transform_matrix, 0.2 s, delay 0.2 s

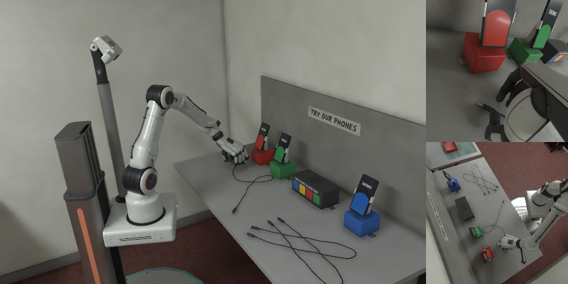R 504 440 813, 4 15 -99, 91 -41 -2, 11, tips 25 43 155, 25 90 157, 9 62 105, -14 57 93, -31 55 84. Base. Camera 348 -1333 1697, 2 92 -38, 100 -5 -7
matrix: 0.412 0.910 0.043 0.504 0.898 -0.413 0.153 0.440 0.157 -0.025 -0.987 0.813; gripper: 0.011; thumb: 0.025 0.043 0.155; index: 0.025 0.090 0.157; middle: 0.009 0.062 0.105; ring: -0.014 0.057 0.093; little: -0.031 0.055 0.084
base: 0.000 0.000 0.000

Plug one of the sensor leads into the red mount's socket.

matrix: 0.398 0.917 0.038 0.505 0.905 -0.399 0.150 0.448 0.152 -0.025 -0.988 0.805; ring: -0.014 0.058 0.093; little: -0.031 0.056 0.084
